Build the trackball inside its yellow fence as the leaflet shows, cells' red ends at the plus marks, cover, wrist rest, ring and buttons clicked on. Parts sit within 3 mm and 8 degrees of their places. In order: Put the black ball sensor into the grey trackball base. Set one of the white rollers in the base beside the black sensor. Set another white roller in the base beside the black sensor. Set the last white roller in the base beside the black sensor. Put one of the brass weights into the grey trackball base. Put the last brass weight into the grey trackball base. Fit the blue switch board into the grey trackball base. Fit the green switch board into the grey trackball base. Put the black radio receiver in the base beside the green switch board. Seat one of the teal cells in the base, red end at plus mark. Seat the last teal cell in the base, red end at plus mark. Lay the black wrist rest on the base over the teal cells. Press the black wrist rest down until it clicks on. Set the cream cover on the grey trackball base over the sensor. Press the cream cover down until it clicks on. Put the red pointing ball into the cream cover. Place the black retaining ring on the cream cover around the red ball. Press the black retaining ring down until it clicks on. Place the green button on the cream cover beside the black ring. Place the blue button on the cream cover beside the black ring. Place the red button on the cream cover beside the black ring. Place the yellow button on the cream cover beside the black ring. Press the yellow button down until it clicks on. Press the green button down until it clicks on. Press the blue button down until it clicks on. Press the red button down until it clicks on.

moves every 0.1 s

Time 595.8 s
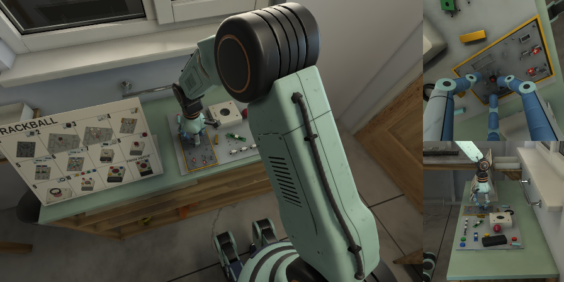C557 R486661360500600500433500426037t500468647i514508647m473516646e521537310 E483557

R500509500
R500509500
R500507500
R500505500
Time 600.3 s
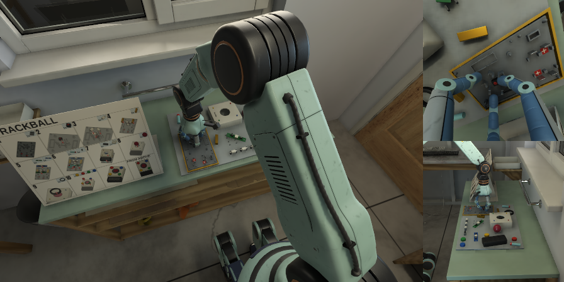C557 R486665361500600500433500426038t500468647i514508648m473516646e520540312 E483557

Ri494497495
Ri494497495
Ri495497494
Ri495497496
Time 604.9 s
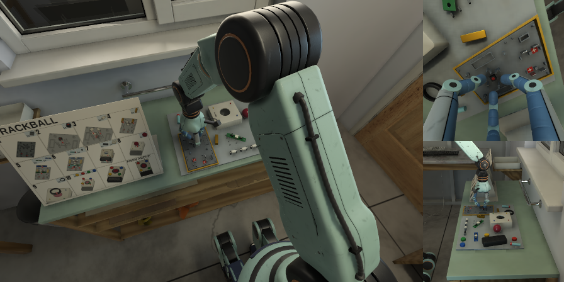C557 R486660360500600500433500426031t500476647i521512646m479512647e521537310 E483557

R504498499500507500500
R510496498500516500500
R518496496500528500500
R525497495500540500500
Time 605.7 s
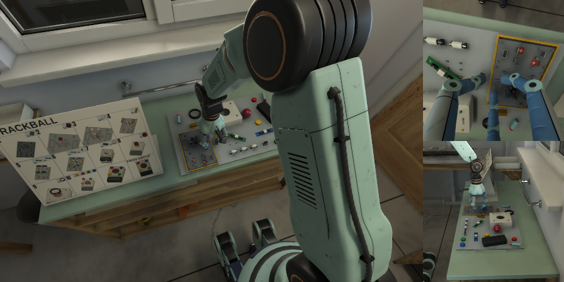C557 R504658356500600500401500515032t500476647i521512646m479512647e530530307 E483557

R531502493500550499500
R531502493500550500500
R530503493500549500500
R528503494500545499500
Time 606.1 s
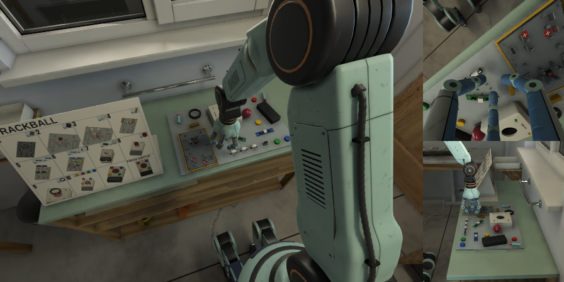C557 R518660353499600500438499579032t500476647i521512646m479512647e536527306 E483557

R520504495500532499500
R513506496500521500500
R506506499500510500500
R502504500
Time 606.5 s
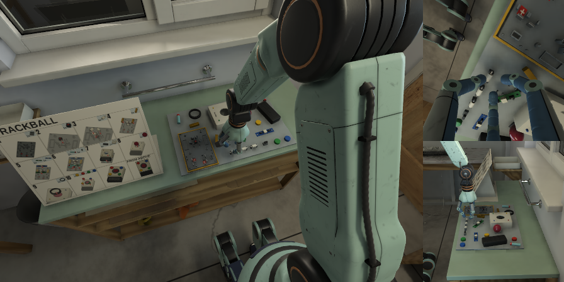C557 R524661352499600500469500595032t500476647i521512646m479512647e538527307 E483557

hold
hold
hold
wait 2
R500502499
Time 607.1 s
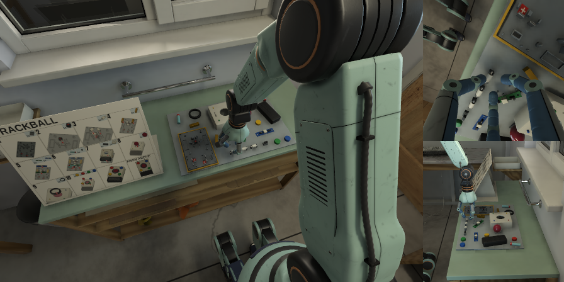C557 R524662352500600500469500595032t500476647i521512646m479512647e538527307 E483557

R500504498
R500506498
R500508499
R500508500
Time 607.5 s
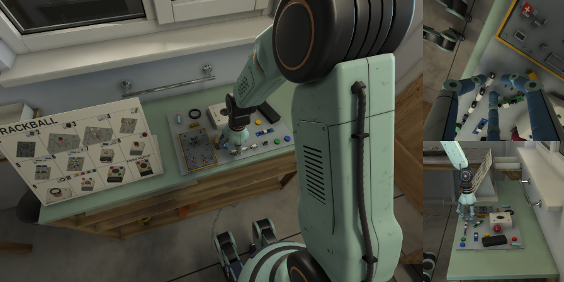C557 R524665351500600500469500595032t500476647i521512646m479512647e538528308 E483557

R500506500
hold
hold
hold
Rt500505500i496498501m505498500
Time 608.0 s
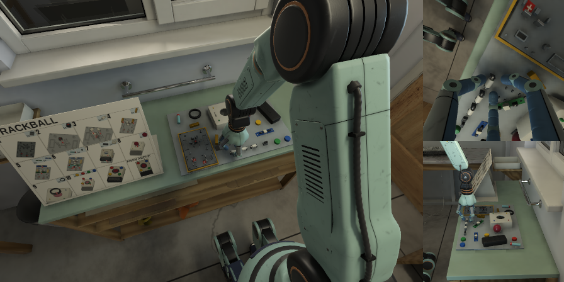C557 R524666351500600500469500595032t500476647i521512646m479512647e537529309 E483557

hold
Rt500505500i496498500m505498500
Rt500501500i495497500m505497500
Ri495497500m504497500
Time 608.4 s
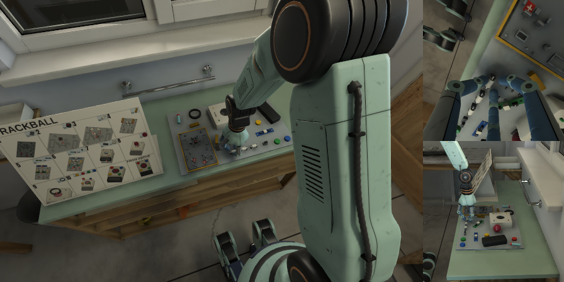C557 R524666351500600500469500595021t500480647i516509647m485509647e537529309 E483557

Ri495497500m505497500
Ri495497500m505497500
Ri495497500m505497500
Ri495497500m505497500
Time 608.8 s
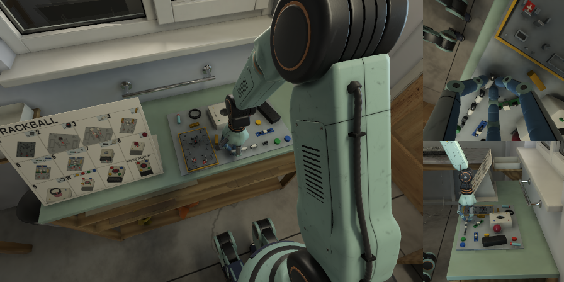C557 R524666351500600500469500595013t500480647i510506647m490506647e537529309 E483557

Ri494497499m505497499
Ri494497499m505497499
Rt500504499i496498498m504498498
Rt500506497i495497496m505497496
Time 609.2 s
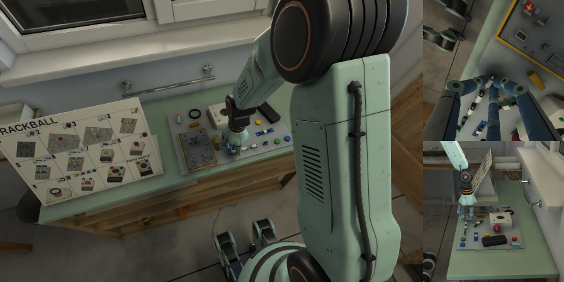C557 R524666351500600500469500595008t500480647i507504647m493504647e537529309 E483557

Rm505497496
Rt500507498i494497497m506496497
hold
hold
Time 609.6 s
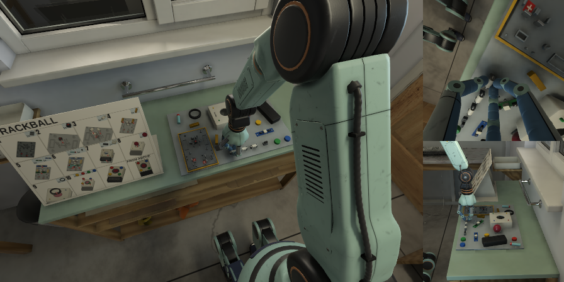C557 R524666351500600500469500595007t500481647i506504646m494504647e537529309 E483557

hold
hold
R500493501
R499485501500499500500
R492485502500495500500i494497497
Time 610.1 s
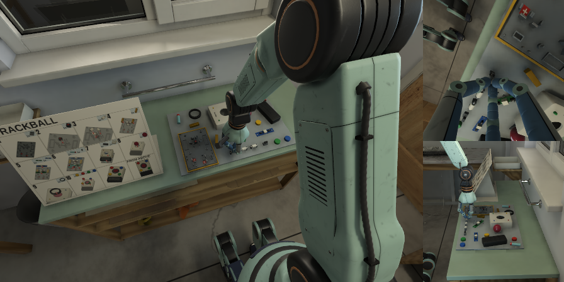C557 R524662352500600500467500595002t500486645i506502646m494502646e538527307 E483557

R483490504500488500500t500502499m507498497
R467494508500478500500
R453495512500469500500t500502501i497501500m503501500
R445497514499463500500
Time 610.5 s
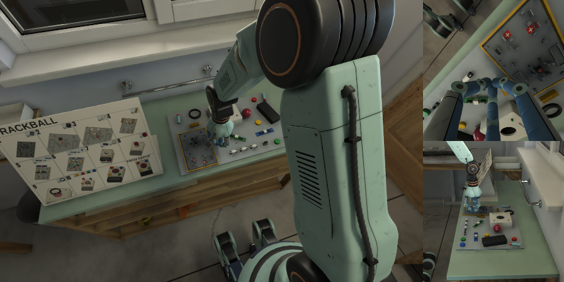C557 R507659355500600500435500576001t500488646i507502647m494502647e533528306 E483557

R442498514499461500500t500502501
R443499514500462501500t500504500
R448501513500465501500t500504500
R468502508500478501500t500505500i497499499m503499499
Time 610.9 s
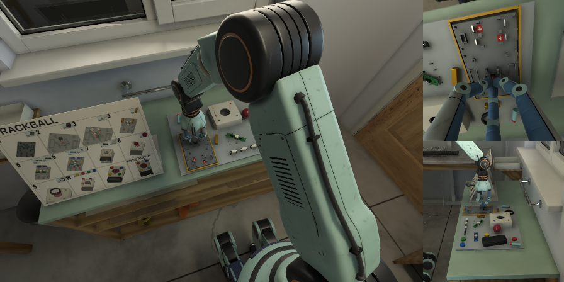C557 R484659360501600499405501532000t500491647i507503648m494503648e521536309 E483557

Rt500505500
Rt500501499i496498498m504498498
Rt500504498i492496496m508496496
R500500500
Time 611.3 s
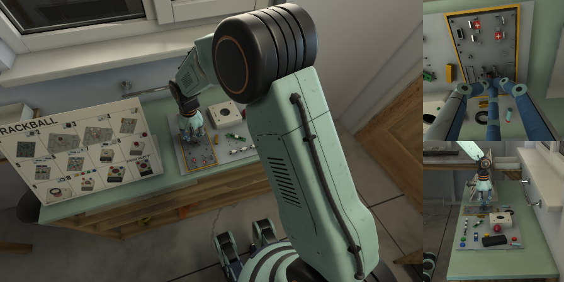C557 R483659361500600500405500530000t500491647i507503648m494503648e520537310 E483557

R500500500500499500500m507496496
R503499497500493500500t500499499i498499498m502499498
R507497493500486500500t500491500i507505499m492505499
R514498488500473500500t500485500i514508499m486508499
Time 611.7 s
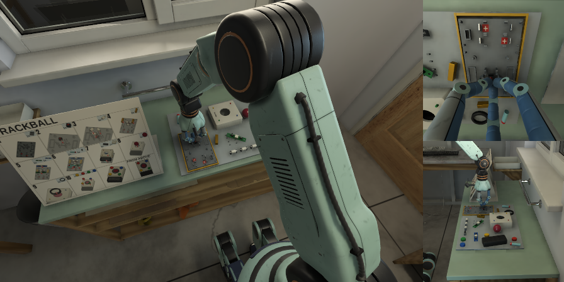C557 R486658359500600500401500514006t500487647i509505647m491505647e521536309 E483557

R519499484500461500500i513508499m486508499
R522500480500454500500i510506500
R523501479500452500500
R524501479499451500500
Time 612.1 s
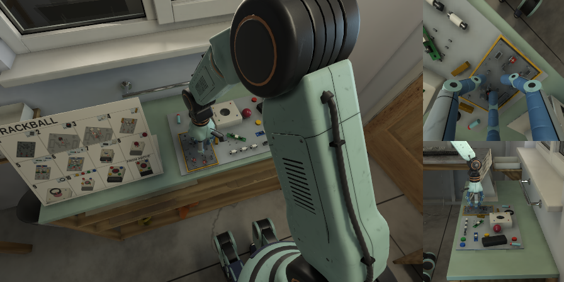C557 R494659351500600501410500456031t500477647i520512647m480511646e525530305 E483557

R524501479499451500500
R524502478500450500500
R524503478500450500500
R523503480499453500500
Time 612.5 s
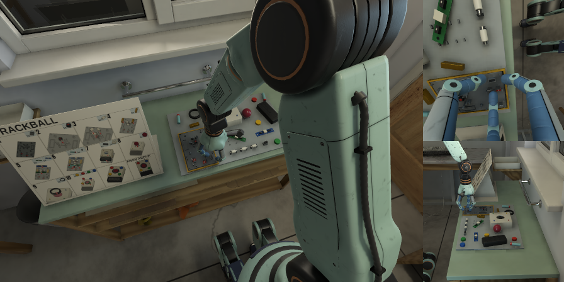C557 R506660341500600501473500404032t500476647i521512647m479512646e530525301 E483557

R521504482499457500500
R515507486500468500500
R510508491500479500500
R504506496499490500500
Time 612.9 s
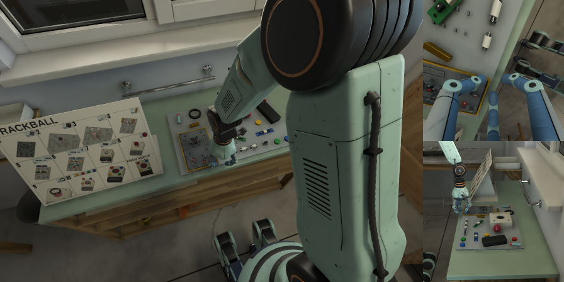C557 R512663336500600500515500401032t500476647i521512647m479512646e533523300 E483557

R501504499
hold
hold
hold
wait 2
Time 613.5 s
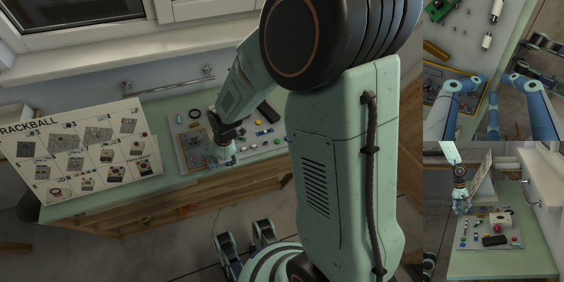C557 R512663336500600500516500401032t500476647i521512647m479512646e532524301 E483557

R501498502501507500500
R502496503501516499500
R504496505500530499500
R506497508500541500500
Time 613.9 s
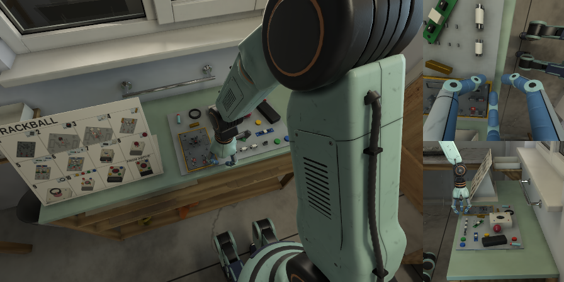C557 R514662338500600500482500402032t500476647i521512647m479512646e533523301 E483557

R507498509500548500500
R507498509500552500500
R507499510500553499500
R507499510501552499500
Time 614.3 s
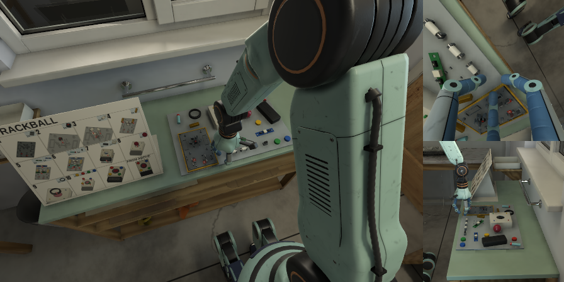C557 R516661341500600500424500435032t500476647i521512647m479512646e535524302 E483557

R507500509501552500500
R508500509500553500500
R508500510500554500500
R507500510500554499500
